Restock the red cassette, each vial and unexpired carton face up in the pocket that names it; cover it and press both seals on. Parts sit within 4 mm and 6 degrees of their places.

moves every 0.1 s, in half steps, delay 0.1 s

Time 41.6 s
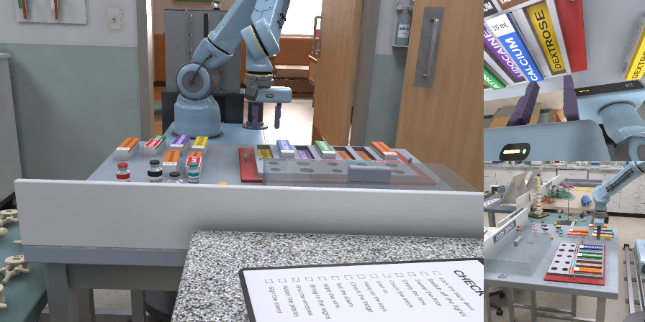C517 R510567528501600499400501500041e524467592

R398502510e461484470
R398506510500502500500e460488462
R402514508
R414522508
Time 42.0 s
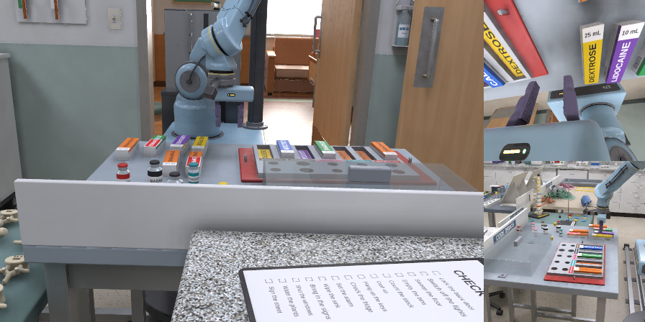C517 R487567530501600499400501502041e515463585

R438528505
R466530503
R486520501
hold
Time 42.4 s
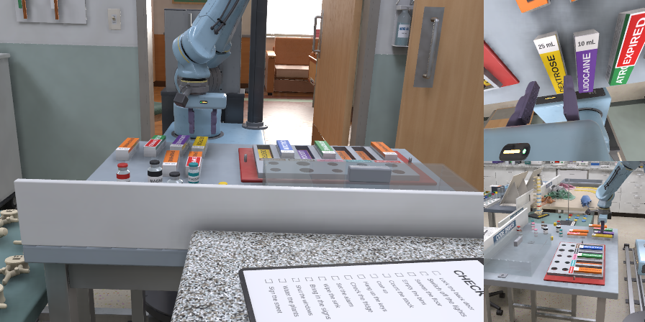C517 R473573531500600499400501502041e509464575

hold
R500500500
R500502500
R500512500500502500500
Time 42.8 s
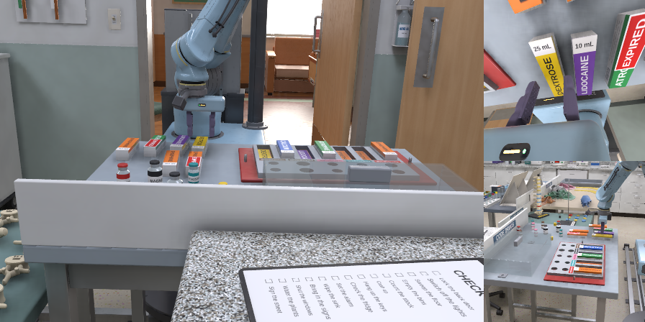C517 R472574531500600499400500502041e509464574

R502526498
R502530498
R502528500
R502516500
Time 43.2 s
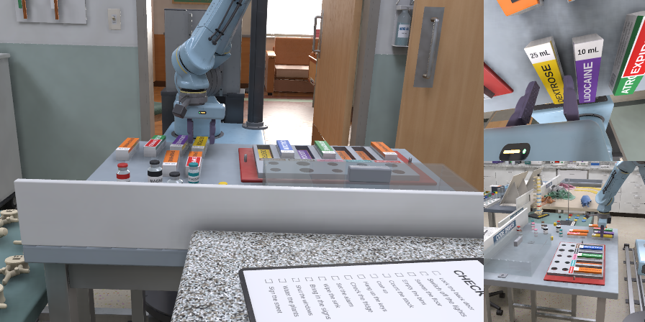C517 R473579531500600499400500503041e510466571

R500506500
hold
hold
R500500500502500500487
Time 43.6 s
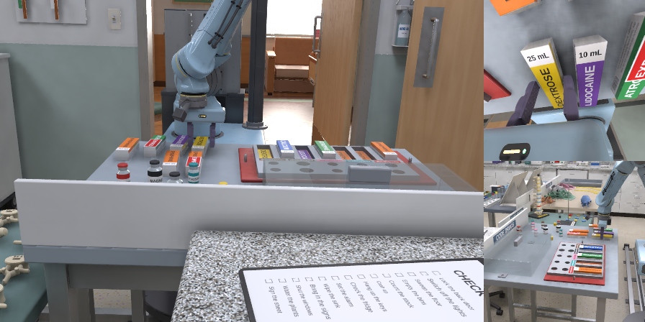C517 R473580531500600499400500503041e510467569

hold
R500500500500500500500
hold
R500496500
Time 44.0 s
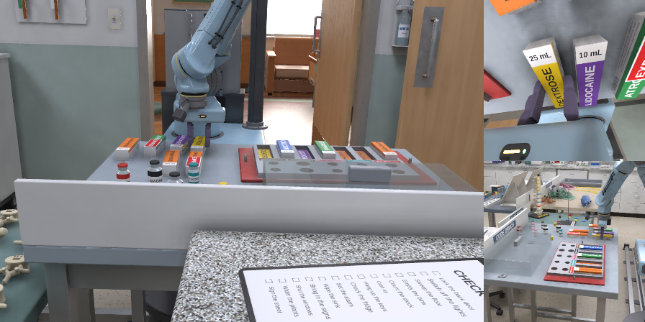C517 R473580531500600499400500503030e510467568

R502480498
R508460496
R530448491
R555446484500498500500
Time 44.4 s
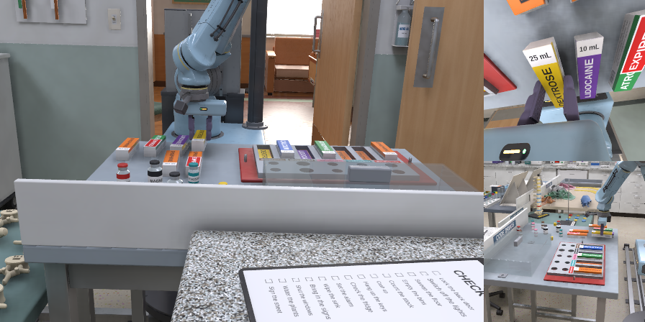C517 R474575531500600499400500503030e510465573

R579460477500496500500e538500550
R591480474500496500500
R597494470500496500500
R595502470
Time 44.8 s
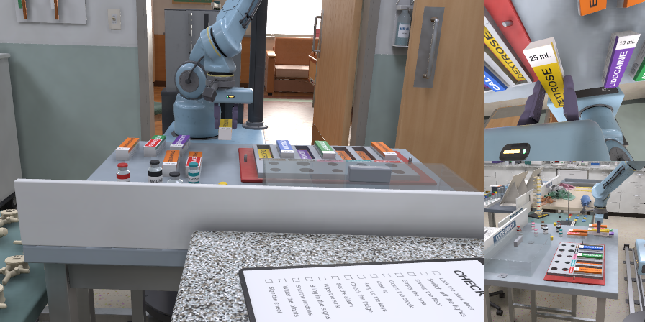C517 R492567526500600499400500500030e517465583

R591510474500496500500
R583516475
R557524482
R530528491
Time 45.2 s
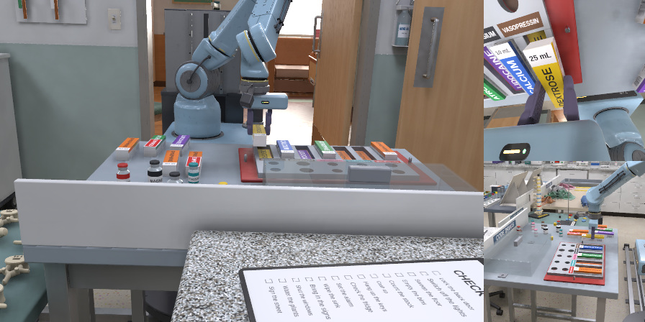C517 R511570520500600499400500498030e526470584

R512520496498498498500
hold
R498500500500500500500
hold
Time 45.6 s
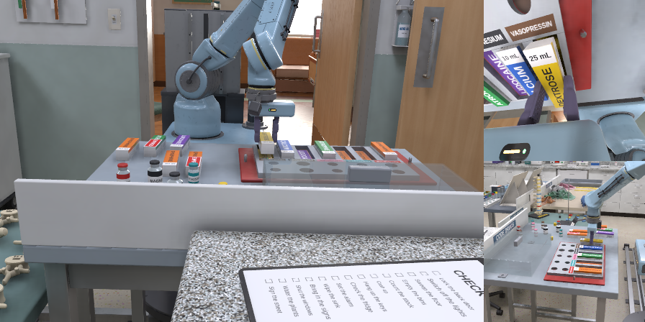C517 R513573519501600499400501497030e529473583

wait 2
R500502502
R500506502
R500508500
R500510500
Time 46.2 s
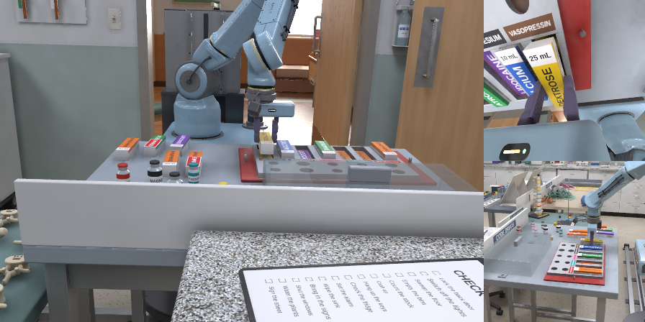C517 R513574520501600499400501498030e529473583

R500510500
R500512500
R500512500
R500510500
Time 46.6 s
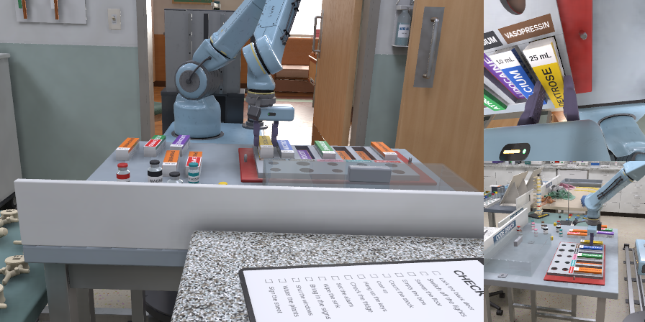C517 R513576519501600499400500498030e530474581

R500510500
R500510500
hold
hold
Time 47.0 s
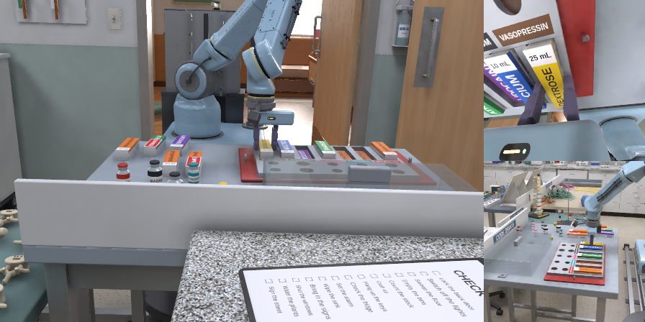C517 R513578519500600499400500498030e531475580

R500500500
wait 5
R500500500500500500504
hold
hold
R498498500
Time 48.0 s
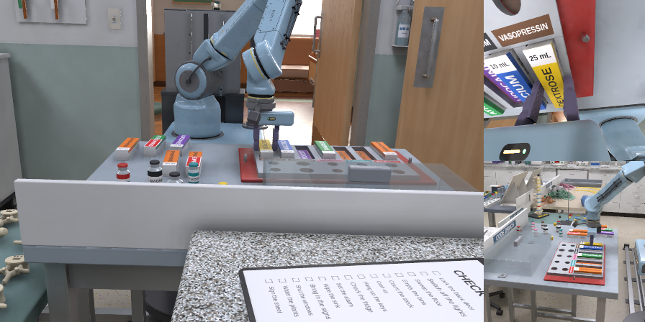C517 R513578519501600499400501498034e531475580

R496486500
R494470502
R476460507500502500500
R447464514
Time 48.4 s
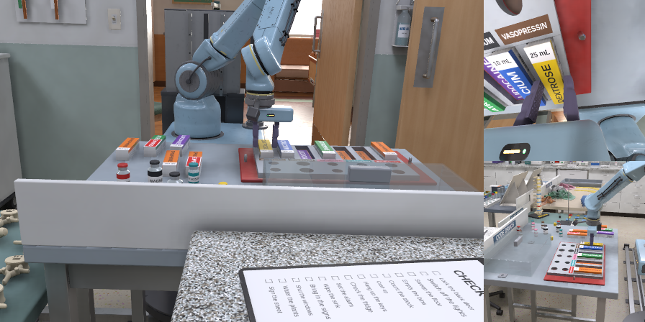C517 R513575520501600499400501498034e529473582

R423474521502504500500
R411484524500506500500
R407492524500504500500
R405496526500504500500
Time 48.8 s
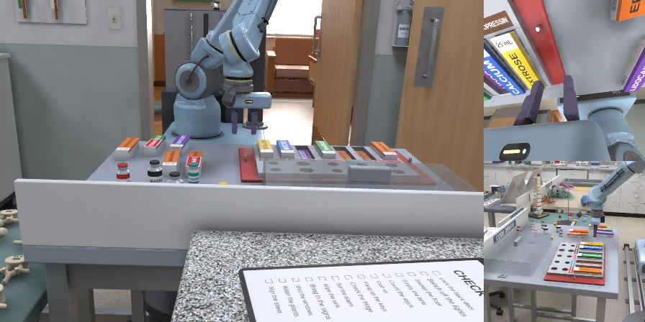C517 R497569524501600499400501501034e520467583

R405500526500506500500
R405502526
R409506524502504502500e463494470
R413510524500504502500e465498467
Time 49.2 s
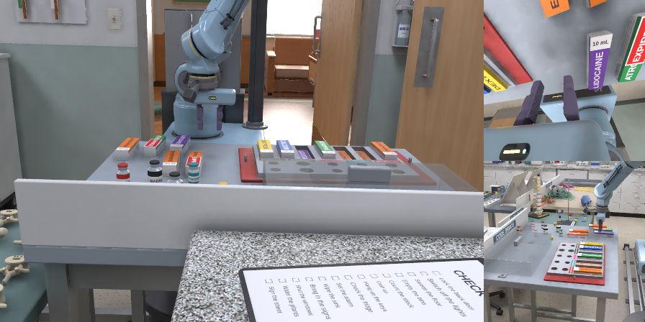C517 R476569529501600499400501504034e509462579

R429516519500504500500
R449522512500504500500
R474520507
R492508504
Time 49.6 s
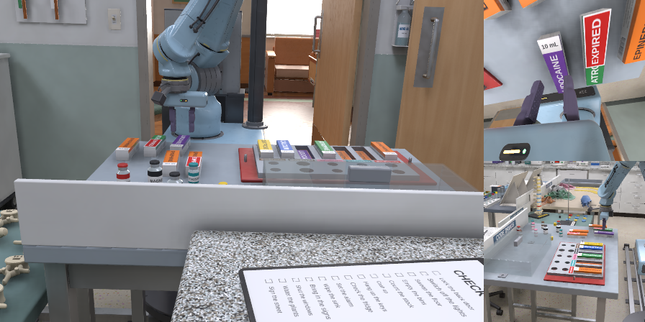C517 R461573533501600499400501507034e502462571

hold
hold
R500500500500500500507
hold
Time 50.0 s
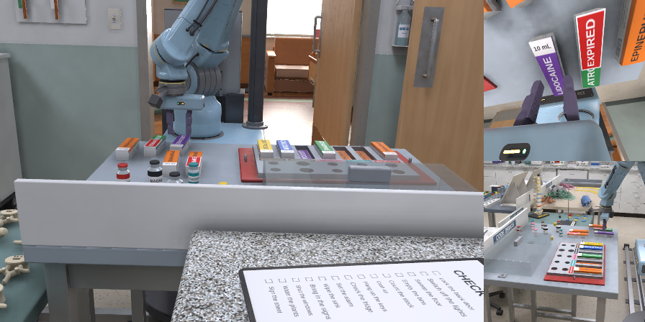C517 R460574534500600499400500507034e502463570

hold
hold
R500502498
R502514498
R502526500
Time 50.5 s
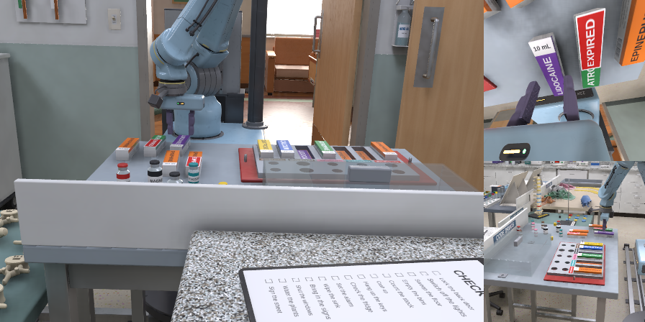C517 R460574534500600499400500507041e502463570

R502532500
R502528500
R502516500
hold
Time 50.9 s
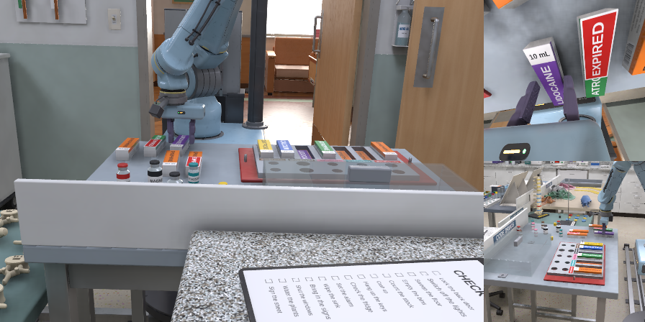C517 R460580534500600499400500507041e501465564

R500500500500502500500
hold
hold
R500500500500500500488
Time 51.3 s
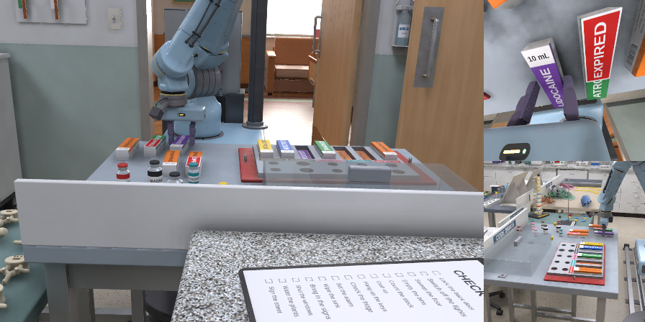C517 R460580534500600499400500508041e501466564

hold
hold
hold
R500500500500500500497
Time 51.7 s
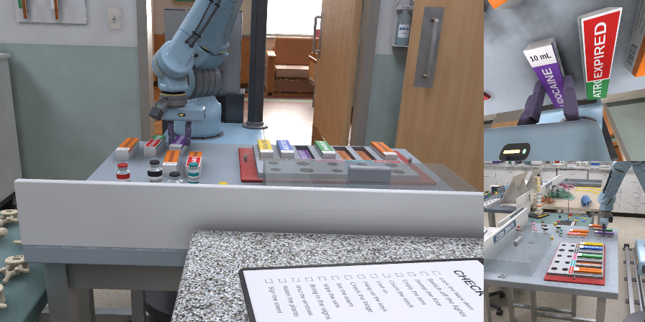C517 R460580534500600499400500508030e501466564

hold
R500496500500500500496
R502478500500498500508
R508458498
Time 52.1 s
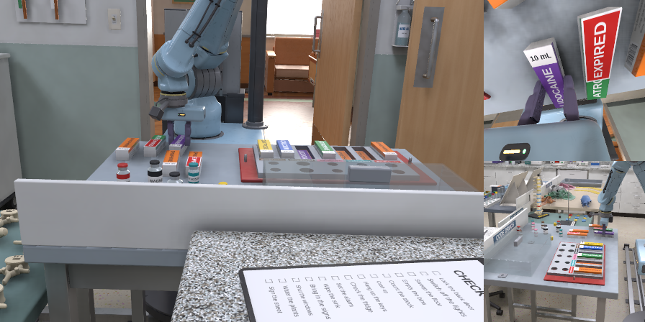C517 R460580534500600499400500508029e501466564

R532446495
R561444488
R583456485500496502500
R595474482
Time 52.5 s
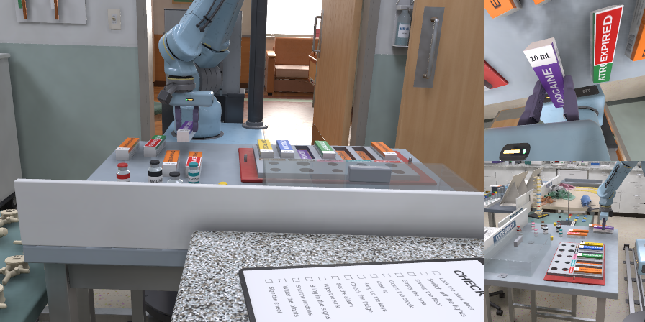C517 R467569532500600499400501507029e505461576

R603486480500496500500e550512538
R605494480500496498500e551518530
R605498482500496498500
R603500482500496500500
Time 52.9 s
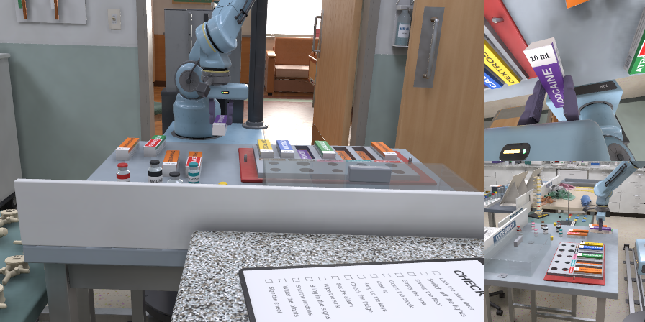C517 R489565528500600499400500504029e516463586

R603500480500496500500
R605502480500496498500
R603504482500496498500
R601508482500496500500
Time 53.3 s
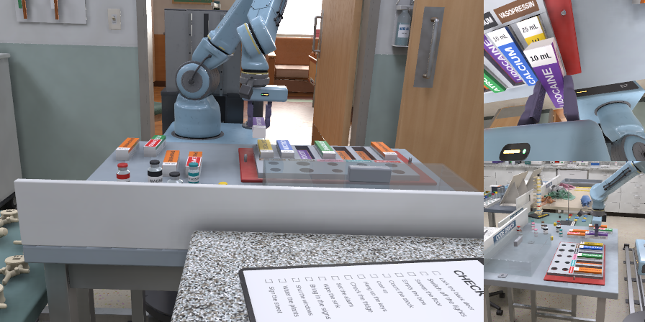C517 R512565524500600500400500501029e525468590

R599516482500496500500
R589522484500496498500
R559530488
R532534493
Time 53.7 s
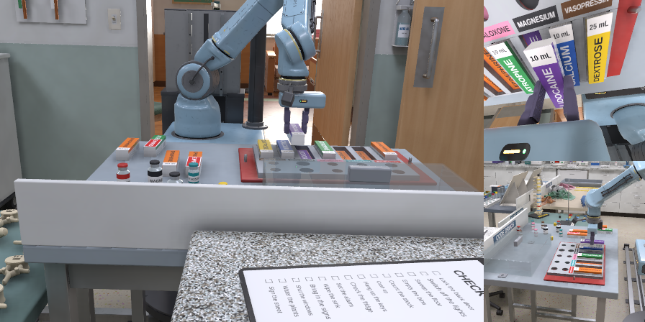C517 R533568521500600500400500498029e534475590

R510522496
hold
hold
hold
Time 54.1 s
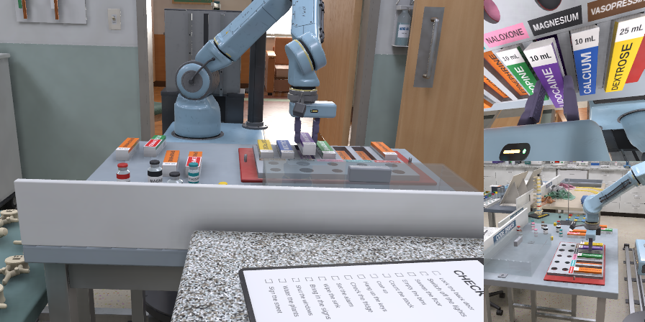C517 R538573520501600500400501498029e537478589

R498502500
R498506500
R500510500
R500510500
R500510500
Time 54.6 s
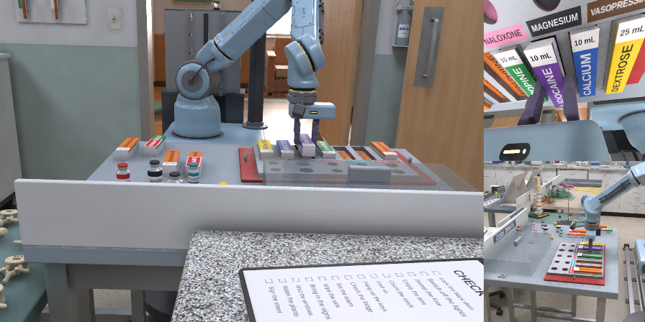C517 R537574520501600500400501498029e538479588

R500510500
R500510500
R500510500
R500510500
